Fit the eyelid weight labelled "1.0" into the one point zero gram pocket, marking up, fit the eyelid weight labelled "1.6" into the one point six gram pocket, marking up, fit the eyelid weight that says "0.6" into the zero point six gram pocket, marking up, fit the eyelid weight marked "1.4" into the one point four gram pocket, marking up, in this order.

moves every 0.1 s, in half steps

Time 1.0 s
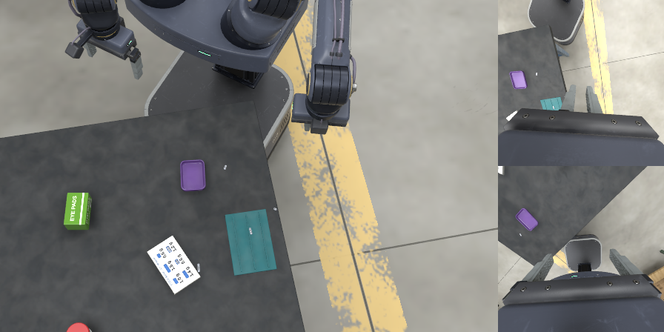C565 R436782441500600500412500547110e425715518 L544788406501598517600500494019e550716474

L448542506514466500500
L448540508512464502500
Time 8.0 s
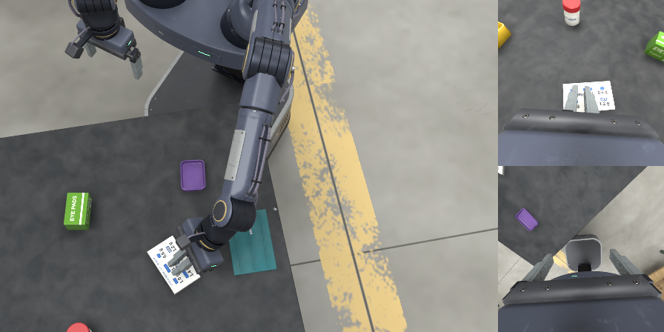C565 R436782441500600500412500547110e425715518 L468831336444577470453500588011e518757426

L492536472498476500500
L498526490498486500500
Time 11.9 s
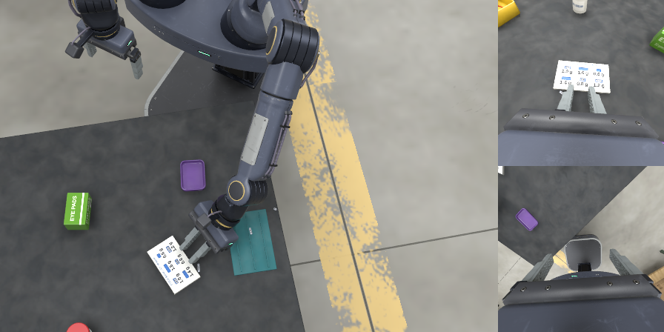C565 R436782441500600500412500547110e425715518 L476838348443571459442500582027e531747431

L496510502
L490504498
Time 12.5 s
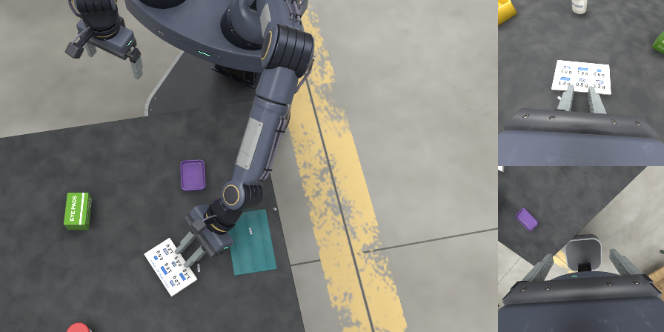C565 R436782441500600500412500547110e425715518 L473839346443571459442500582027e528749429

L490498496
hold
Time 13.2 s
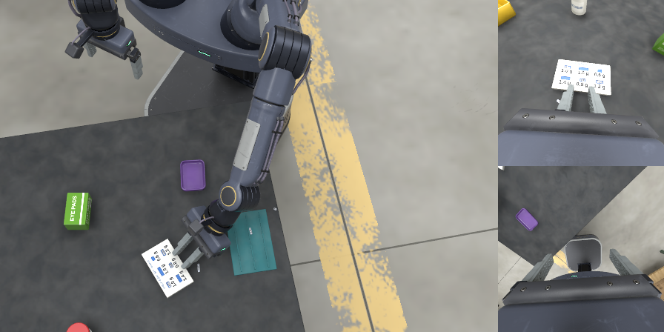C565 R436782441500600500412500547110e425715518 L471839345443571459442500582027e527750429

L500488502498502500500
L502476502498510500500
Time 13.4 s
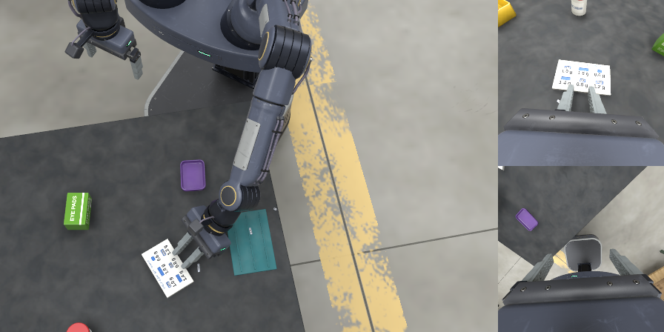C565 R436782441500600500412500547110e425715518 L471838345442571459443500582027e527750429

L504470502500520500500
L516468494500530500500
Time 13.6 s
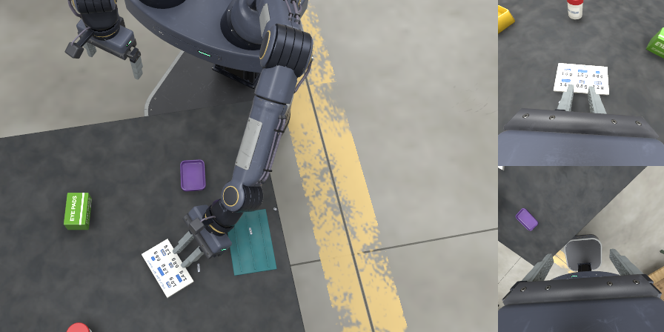C565 R436782441500600500412500547110e425715518 L472835345440571463448501585027e528749429

L526474488500534500500
L534488482500536500500
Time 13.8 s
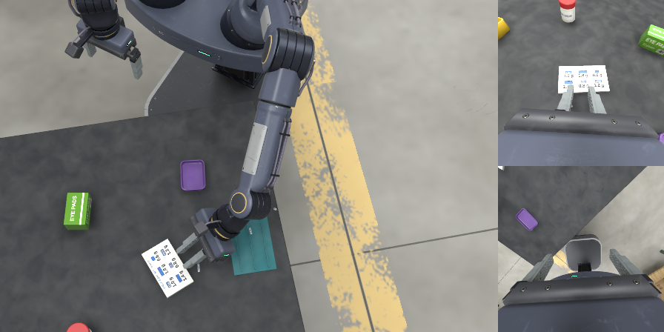C565 R436782441500600500412500547110e425715518 L475832344436571471459501591027e529752428

L534502484500536500500
L526516490500536500500
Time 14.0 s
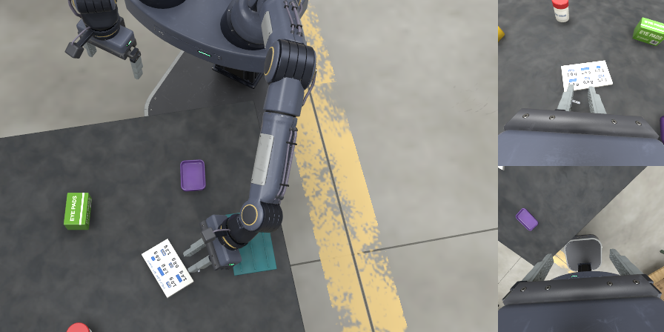C565 R436782441500600500412500547110e425715518 L478832342433571480471500596027e530758425

L512522500500534502500
L504518504500526502500
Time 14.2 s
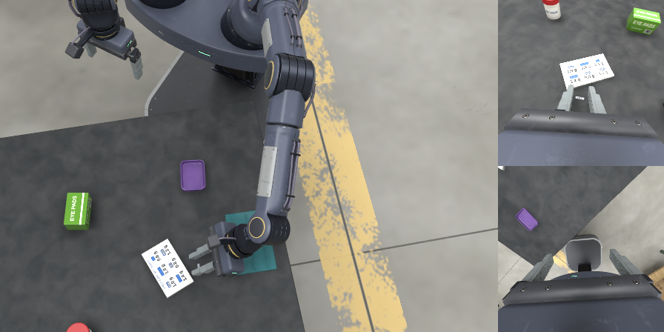C565 R436782441500600500412500547110e425715518 L480835341430571488483500599027e530766422

L502512504500516500500
L498504504
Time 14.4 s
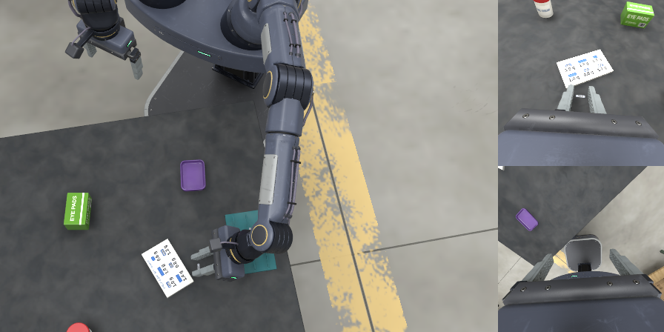C565 R436782441500600500412500547110e425715518 L480836341430571493490500599027e530771420

hold
hold
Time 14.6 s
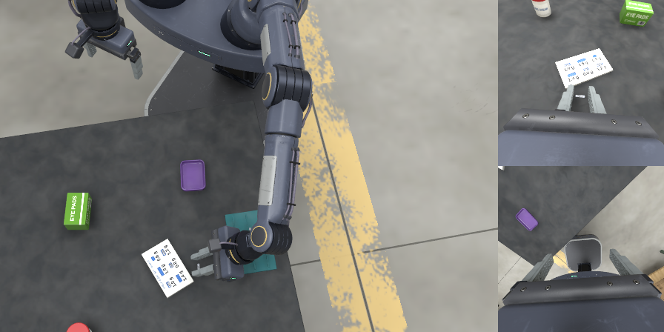C565 R436782441500600500412500547110e425715518 L480837342430571493490500600027e530771420

hold
L500504504
L500510504500502500500
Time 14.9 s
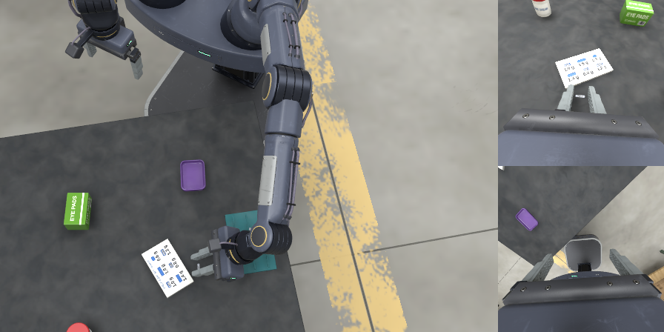C565 R436782441500600500412500547110e425715518 L480837342430571493490500600027e530771420

L500512502
L500510502
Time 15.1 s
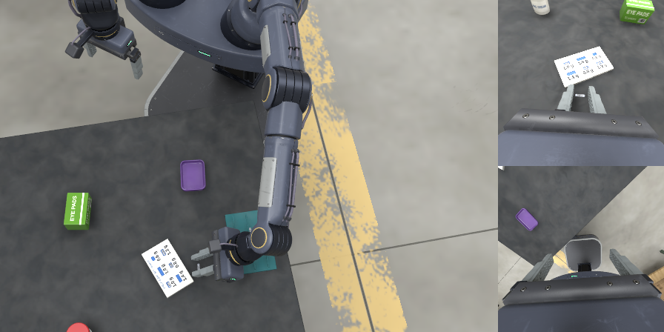C565 R436782441500600500412500547110e425715518 L480839342430571494491500600027e529773420

L500506504
L500502504
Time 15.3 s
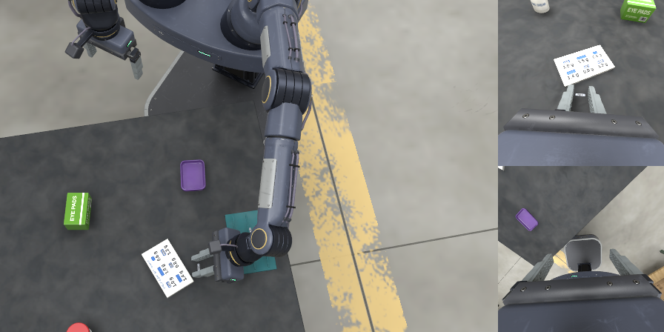C565 R436782441500600500412500547110e425715518 L480840342430571494491500600027e530773420

hold
L500500502500500500491
hold
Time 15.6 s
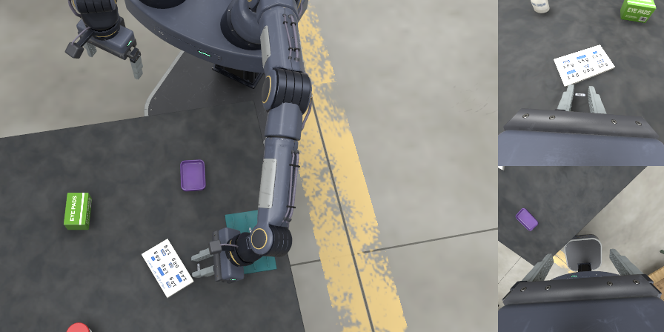C565 R436782441500600500412500547110e425715518 L480840342430571494491500600027e530773420

hold
hold
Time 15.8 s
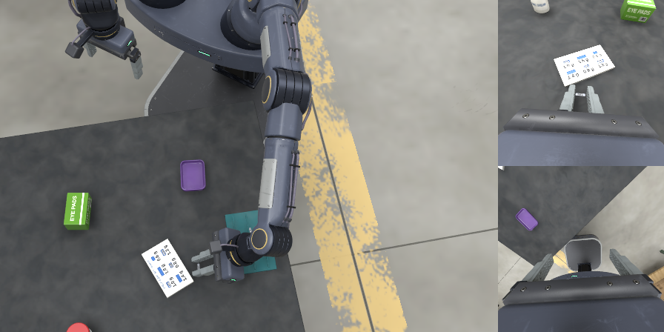C565 R436782441500600500412500547110e425715518 L480840342430571494491500600020e530773420

hold
hold
L498492504
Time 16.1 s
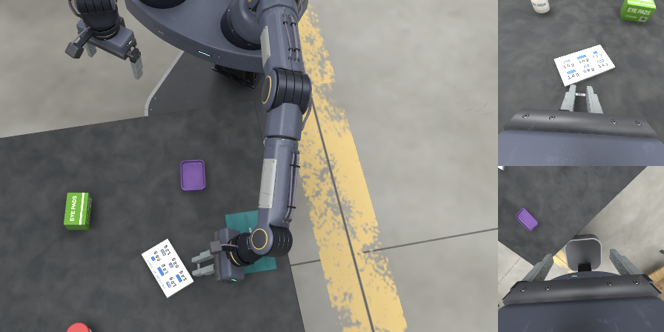C565 R436782441500600500412500547110e425715518 L480840342429571494491500600020e530774419

L496480502500498500500
L490462500498490500500
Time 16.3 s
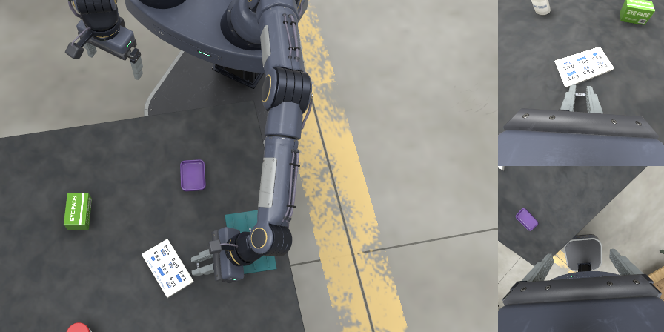C565 R436782441500600500412500547110e425715518 L480838341430571493490500599020e530772420

L480452498498480500500
L456456498500472500500
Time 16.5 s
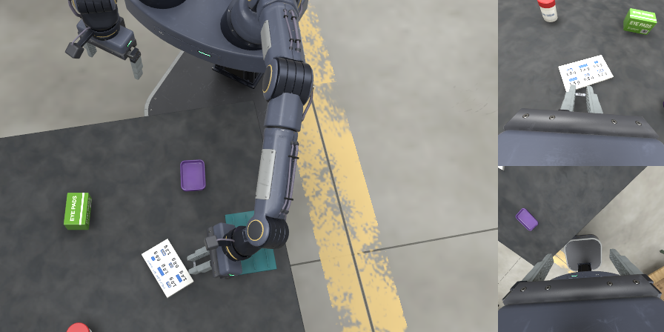C565 R436782441500600500412500547110e425715518 L477833341430571487482500598020e530766422

L434468494500468500500
L418486492500466500500
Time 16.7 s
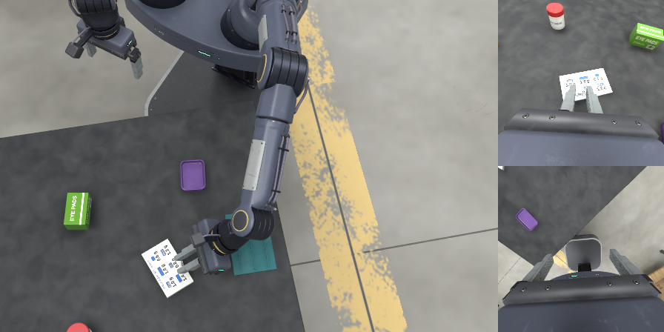C565 R436782441500600500412500547110e425715518 L470830340432571479470500595020e527761423

L422502492500466500500
L440520494500466500500
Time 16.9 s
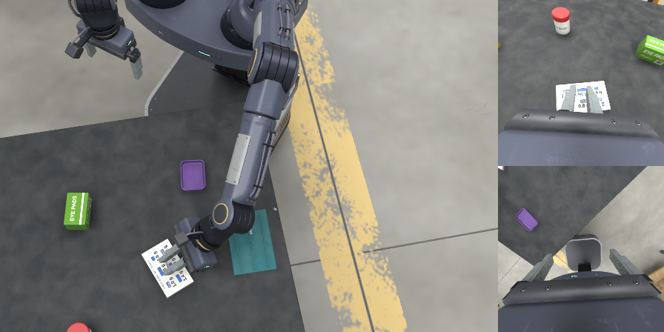C565 R436782441500600500412500547110e425715518 L462831339435571471459500591020e522758425

L466532494500468500500
L488530496498476498500
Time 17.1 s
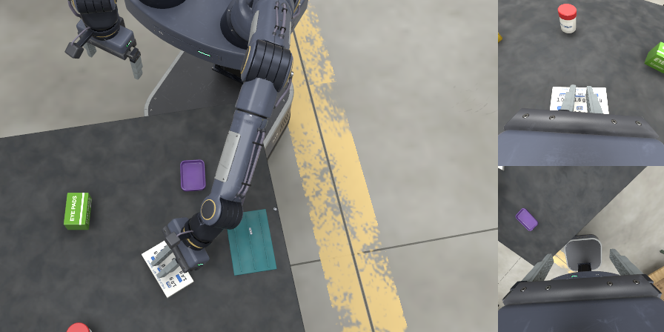C565 R436782441500600500412500547110e425715518 L459835338439571465449500586020e518757425

L498520500498486498500
L500508502500494500500
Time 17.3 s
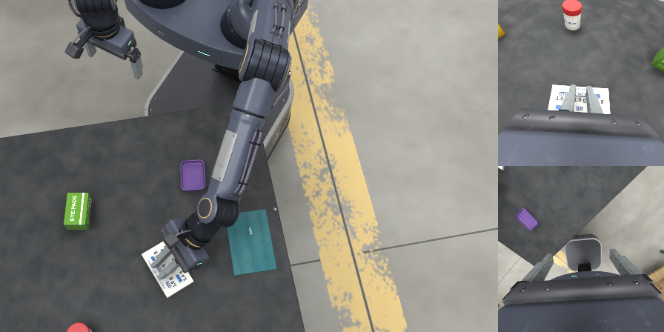C565 R436782441500600500412500547110e425715518 L459837338441571462446500584020e517757426

hold
hold
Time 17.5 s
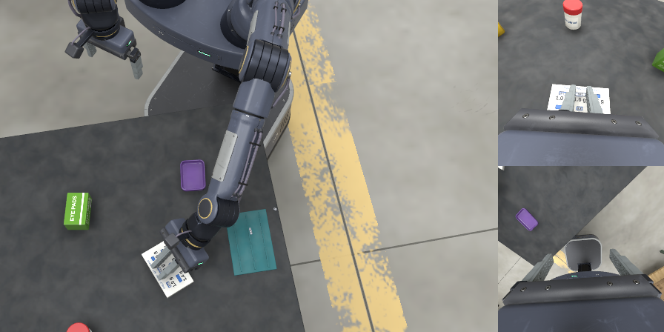C565 R436782441500600500412500547110e425715518 L459837338441571462446500584020e517757425

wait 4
L498500502
hold
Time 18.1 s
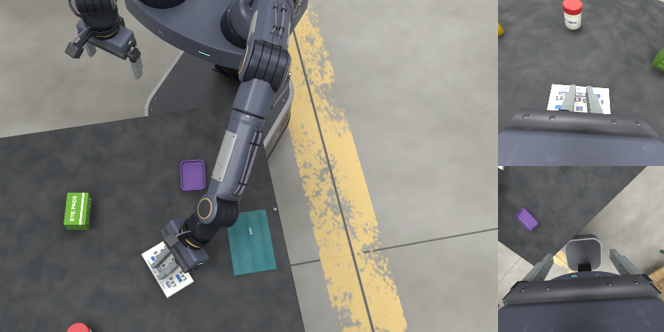C565 R436782441500600500412500547110e425715518 L459837338441571462446500584020e517757425

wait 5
L500498502500500500507
hold
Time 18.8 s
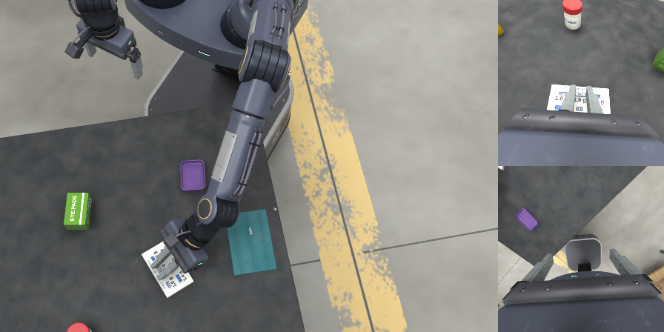C565 R436782441500600500412500547110e425715518 L459838338441571462446500584020e517758425

hold
hold
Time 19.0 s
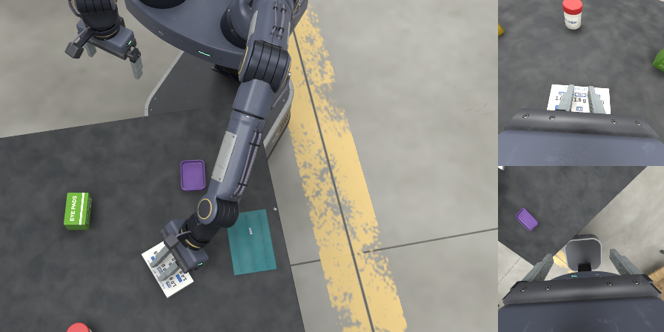C565 R436782441500600500412500547110e425715518 L459838338441571462446500584027e517758425

hold
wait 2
L500486504498500500488
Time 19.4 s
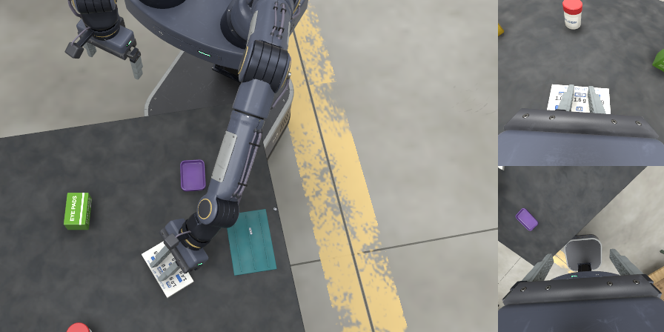C565 R436782441500600500412500547110e425715518 L459838338441571462446500584027e517758425

L504474506500498500500
L516458510500494498500
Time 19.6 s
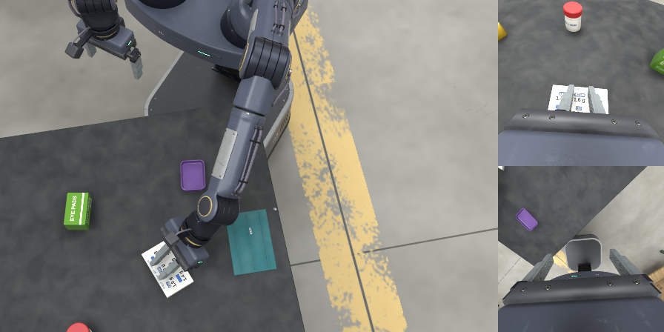C565 R436782441500600500412500547110e425715518 L460835338441571461445500583023e517756426

L532450518502488496500
L558454534504484494500
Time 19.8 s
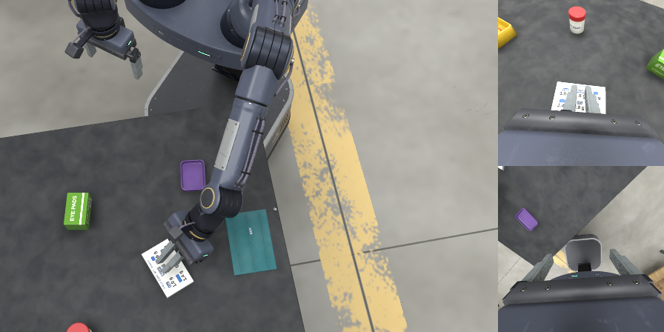C565 R436782441500600500412500547110e425715518 L464829340444572459441500581015e518751429

L578464548506480494500
L592480556506480494500
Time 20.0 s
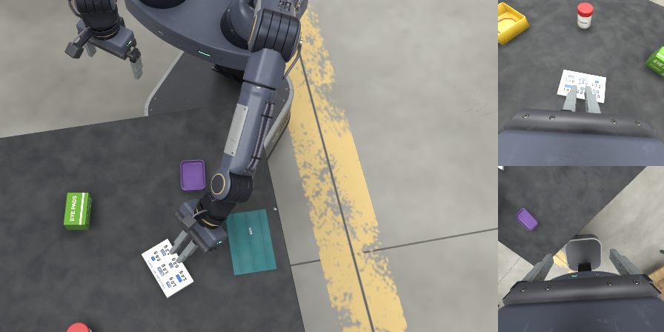C565 R436782441500600500412500547110e425715518 L470827344448574457437500577015e521743434

L592488558504480494500
L596496558506480494500
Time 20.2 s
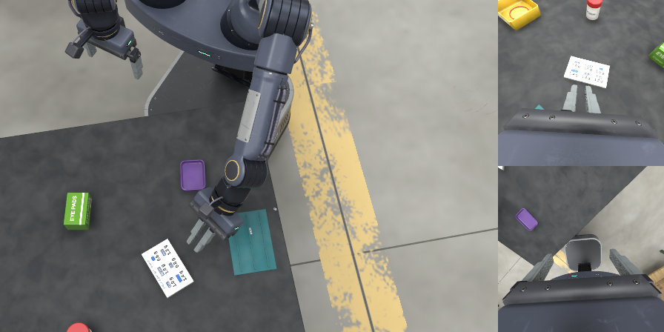C565 R436782441500600500412500547110e425715518 L482826351453576454430500571015e526736439

L594498556506480494500e544458542
L596502558506480494500
